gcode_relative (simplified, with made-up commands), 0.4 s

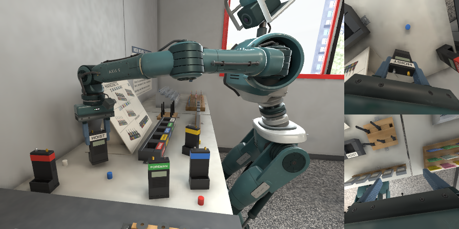R 329 -404 252, -1 0 -100, 0 -100 0, 110. L 604 336 102, -1 0 -100, 69 72 -1, 54. Base. Camera 280 882 346, 13 -96 -26, -99 -14 2

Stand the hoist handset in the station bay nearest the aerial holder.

T2 G91 G1 X-49.2 Y-28.3 Z78.6 A0.1 B-0.3 C2.9 S43.6
